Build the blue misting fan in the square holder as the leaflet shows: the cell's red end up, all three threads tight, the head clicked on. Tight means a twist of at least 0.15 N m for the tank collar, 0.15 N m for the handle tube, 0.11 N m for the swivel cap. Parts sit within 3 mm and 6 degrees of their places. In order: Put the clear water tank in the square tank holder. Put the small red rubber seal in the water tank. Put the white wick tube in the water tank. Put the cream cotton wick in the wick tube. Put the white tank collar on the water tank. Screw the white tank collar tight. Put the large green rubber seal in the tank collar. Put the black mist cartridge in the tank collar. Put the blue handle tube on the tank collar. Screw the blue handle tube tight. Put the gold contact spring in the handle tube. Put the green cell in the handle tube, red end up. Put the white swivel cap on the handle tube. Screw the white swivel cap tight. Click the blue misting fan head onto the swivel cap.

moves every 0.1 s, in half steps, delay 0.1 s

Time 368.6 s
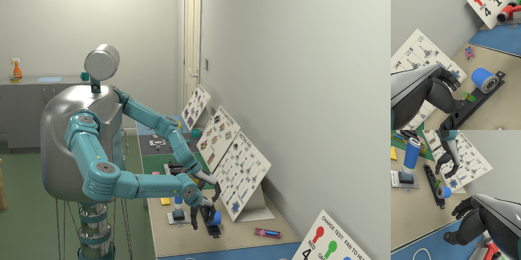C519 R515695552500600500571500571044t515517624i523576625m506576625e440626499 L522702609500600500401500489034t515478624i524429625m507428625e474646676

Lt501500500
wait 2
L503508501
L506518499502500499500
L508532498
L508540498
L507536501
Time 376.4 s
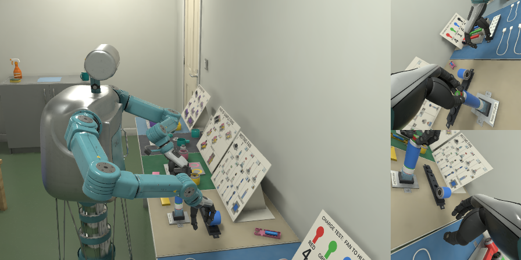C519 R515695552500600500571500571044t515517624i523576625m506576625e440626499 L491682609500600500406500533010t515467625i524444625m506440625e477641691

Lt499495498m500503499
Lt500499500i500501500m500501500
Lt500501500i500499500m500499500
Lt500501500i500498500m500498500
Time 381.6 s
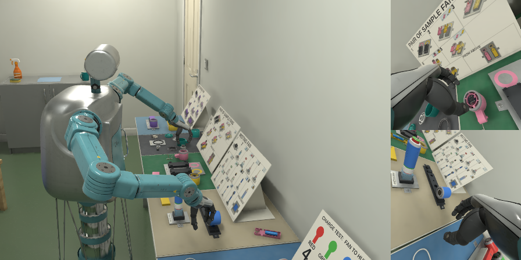C519 R515695552500600500571500571044t515517624i523576625m506576625e440626499 L491701778500600499415500448050t515486625i524421625m507420625e409614762

L491526608501482502500
L491530599501484502500
L492530583502488499500
L495528555502490499500
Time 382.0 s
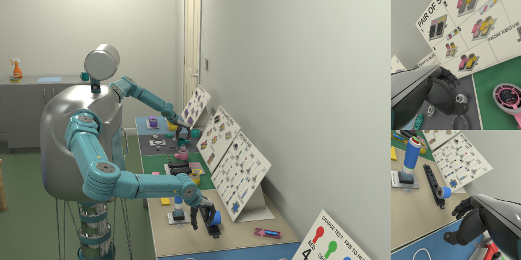C519 R515695552500600500571500571044t515517624i523576625m506576625e440626499 L489707799499600499422499438050t515486625i524421625m507420625e414620762

L498522529
L501514511
hold
hold
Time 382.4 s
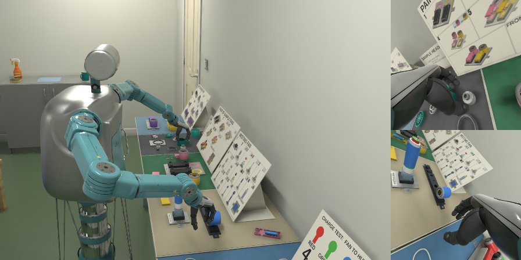C519 R515695552500600500571500571044t515517624i523576625m506576625e440626499 L488711805500600500424500435050t515486625i524421625m507420625e417623761

hold
hold
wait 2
L501510502
L504524503500498500500
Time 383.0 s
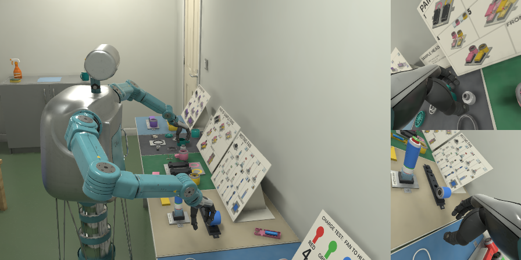C519 R515695552500600500571500571044t515517624i523576625m506576625e440626499 L488711805500600500424500435050t515486625i524421625m507420625e417623761

L504544503
L504556503
L502550504
L501534502
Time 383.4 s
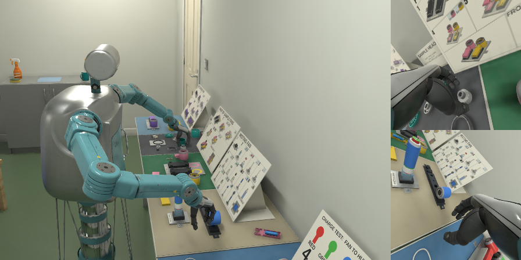C519 R515695552500600500571500571044t515517624i523576625m506576625e440626499 L489721805500600500424500435050t515486625i524421625m507420625e422631759

L500516500
hold
hold
L502500499t500497500i500503500m500503500
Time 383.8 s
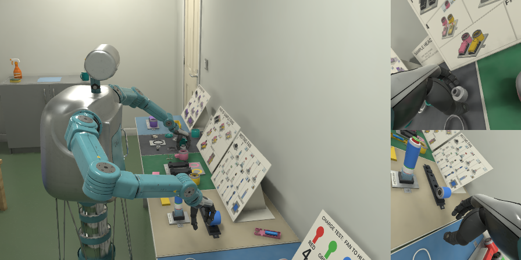C519 R515695552500600500571500571044t515517624i523576625m506576625e440626499 L489724806500600500424500435050t515486625i524421625m507420625e423632758

Lt500492500i500508500m500509500
L502500499t500488500i500512500m500512500
Lt500488500i500511500m500512500
Lt500495499i500503500m500503499
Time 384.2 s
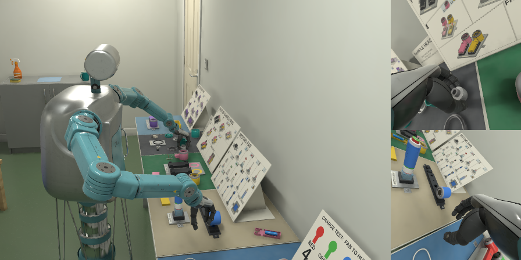C519 R515695552500600500571500571044t515517624i523576625m506576625e440626499 L489724805500600500424500435030t516476625i524432625m507431626e423632758

Lt501481495i499508498m499509497
Lt503466486i498515495m499516493
Lt504459481i497520493m499521491
Li497520493
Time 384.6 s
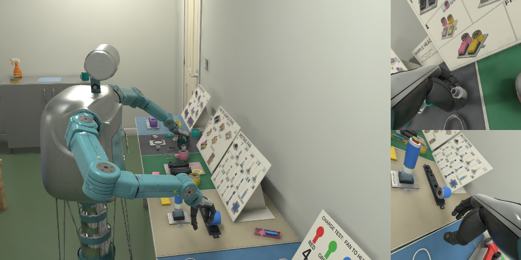C519 R515695552500600500571500571044t515517624i523576625m506576625e440626499 L489724805500600500424500435025t516472624i524433625m506431625e423632758

Lt504461481i497522492m499523489
Lt504463483i497521493m499523491
L500494500t503468486i497518494m499519492
L500480500500502500500t502472489i497514495m499516494
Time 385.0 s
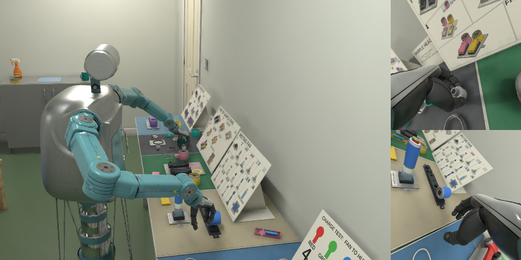C519 R515695552500600500571500571044t515517624i523576625m506576625e440626499 L489723805500600500424500435024t516472624i525434625m507431625e423632758

L502458490500506500500t501479493i498511497m499513496
L503434472500510500500t501486496i498507498m499509497
L504424447500514500500t501487497m500510497
L505426425500516500500
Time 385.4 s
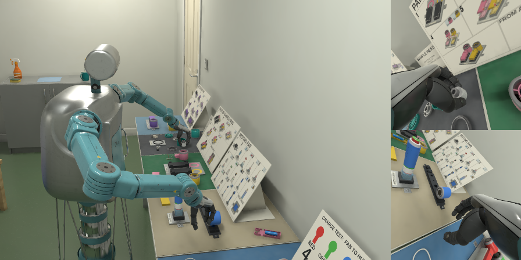C519 R515695553500600500571500571044t515517624i523576625m506576625e440626499 L490711800500600500420500440026t515474624i524433625m506431625e416622761

L507438406500516500500t501482495i499508498m500511496
L508450395500516500500t502474491i499511497m499513495
L510462389498518501500t503469489i498513496m499515494
L509470388498518501500t503468488i498514496m499516493
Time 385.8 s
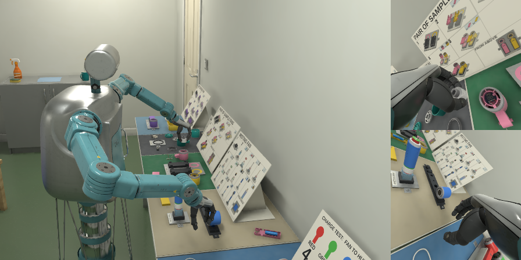C519 R515695552500600500571500571044t515517624i523576625m506576625e440626499 L491700779500600501414501450025t516473624i524434625m506432625e408614762

L508476386498516501500t503467487i498515495m500518492
L510480385497516499500t503468488m500518493
L510482385498518501500t502470488m500517493
L508484386498518501500t502472490i497513496m499516494
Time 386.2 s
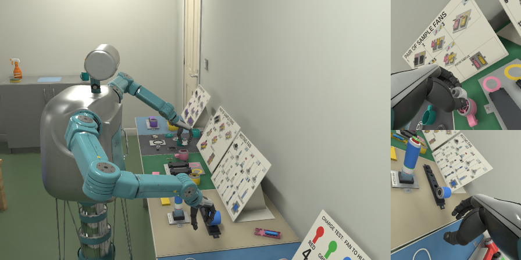C519 R515695552500600500571500571044t515517624i523576625m506576625e440626499 L493696755500600501408500461025t516473624i525435625m506432625e408613762

L508484386498516501500t502474491i497511497m499514495
L508484384498516501500t501476492i498510497
L508484384500518500500t501478493m500513495
L506486385500518500500t501479493i499510497
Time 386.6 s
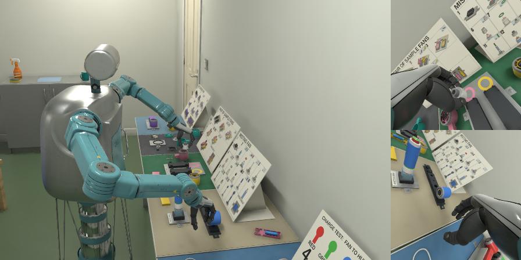C519 R515695552500600500571500571044t515517624i523576625m506576625e440626499 L495692731500600501404500472025t516473624i524434625m506432625e414618762

L504484386500516500500t501480494m500512496
L504484386498516501500i498509498e558534486
L502484386498518501500t501478493i498510497m500513495
L502482386500518500500
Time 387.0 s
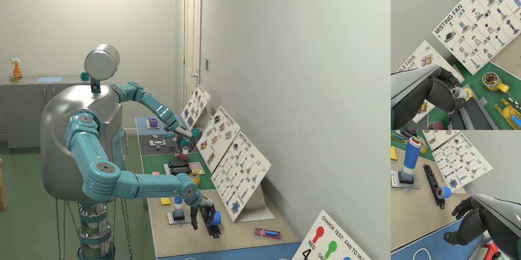C519 R515695552500600500571500571044t515517624i523576625m506576625e440626499 L496689707500600500401500484025t515474624i524434625m506432625e425625759

L499482385500516500500t501476492i498511496m500514494
L501480385500516500500t502473491i498512496m499515494
L499482385498518501500t502472491
L498482386498518501500t502471489i498513496m499516493
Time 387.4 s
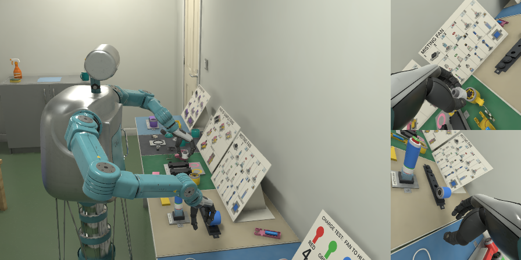C519 R515695552500600500571500571044t515517624i523576625m506576625e440626499 L495685686500600500400500495025t515474624i524434625m506432625e437633753

L495480385500516500500t502470489e586530429
L495480385500516500500t502474491i498512497m500515494e585524418
L495480385500516500500e578520413
L493480386500518500500t502473490e571518407
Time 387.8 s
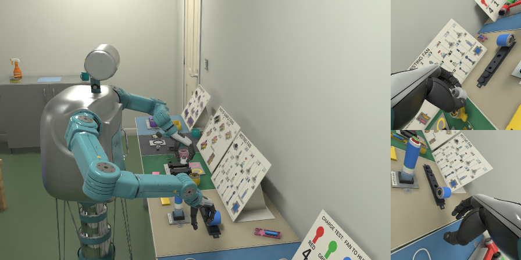C519 R515695552500600500571500571044t515517624i523576625m506576625e440626499 L494681659500600500400500508025t515474624i523434625m506432625e459641733

L493480386500518500500t502474491e564512402
L493482386500516500500t501475492i499511497m500514495e556508399
L493484386500516500500t501477493m500513495e548502396
L493486386500516500500i499510497e540498397
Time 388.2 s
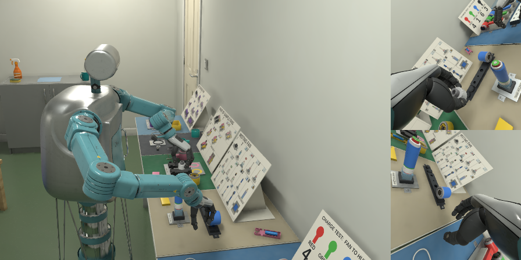C519 R515695552500600500571500571044t515517624i523576625m506576625e440626499 L493677635500600501402500520025t515474624i524434625m506432625e471643712

L492490389498516501500t501479493m500513495
L494494397497516499500t501480494i498509497m500512495
L495502418499514498500i498508498m500511496
L496510449499508498500t501478493i498509497m499512495
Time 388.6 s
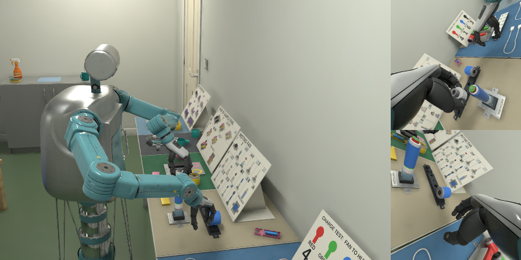C519 R515695552500600500571500571044t515517624i523576625m506576625e440626499 L491676613500600501405500531026t515474624i524435625m507432625e476643693

L497512475497504499500t502475492i498511497m499514495
L498508492498502501500t502474492
Lt502473491i498512496m499515494
hold
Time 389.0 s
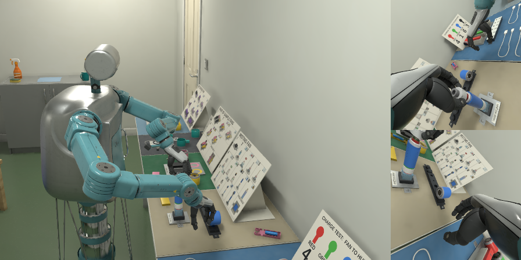C519 R515695553500600500571500571044t515517624i523576625m506576625e440626499 L491677610500600500406500533025t515474624i523435625m506432625e476644690

L502500499t502474491
Lt502477493i499510497m500513495
L500500500t501481495i499508498m501511496
hold
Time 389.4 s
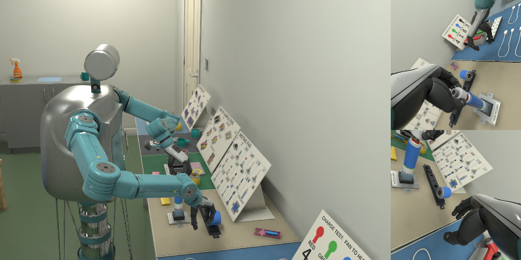C519 R515695552500600500571500571044t515517624i523576625m506576625e440626499 L491677610500600500406500533025t515474624i524435625m506432625e476644690

Lt501481495i499507498
Lt501482495m500510496
hold
Lt501483495i499506498
L499504498t501482495i499507498
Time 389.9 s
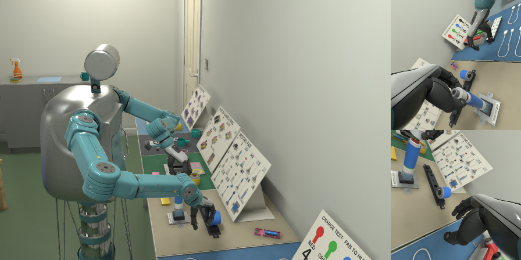C519 R515695552500600500571500571044t515517624i523576625m506576625e440626499 L491677610500600500406500533026t515474624i524435625m507432625e476644690

L498508496t501481495m499511496
L500512496502502499500t502478494i498509498m499512496
L501512497
L499510498
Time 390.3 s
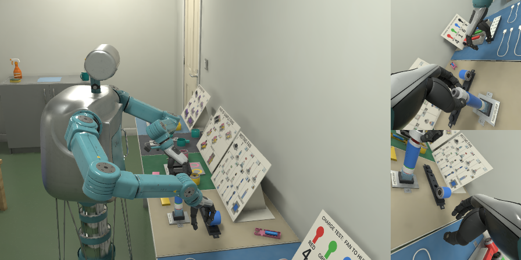C519 R515695552500600500571500571044t515517624i523576625m506576625e440626499 L491679609500600501406500534026t515474624i524434625m506432625e475644690

L500510500t502480494
L500512500
L500512500t502481495i499508498m500511496
L500512500t501482495
